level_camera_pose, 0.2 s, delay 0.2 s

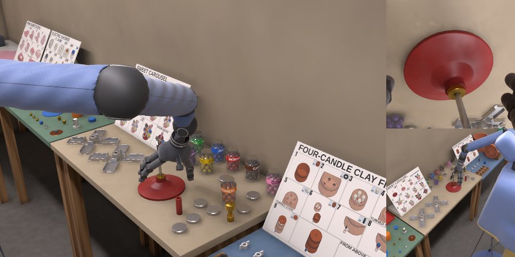R -132 831 1461, -30 88 37, -95 -23 -23, 151, tips 0 -89 178, 15 84 179, -15 84 180. Base. Camera 899, -2 41 91, 100 5 0
R467708615470588537405477477151t500500500i500500500m500500500 B500500500

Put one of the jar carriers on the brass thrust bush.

R466706616470588537405478476141t500508499i500494499m500495499
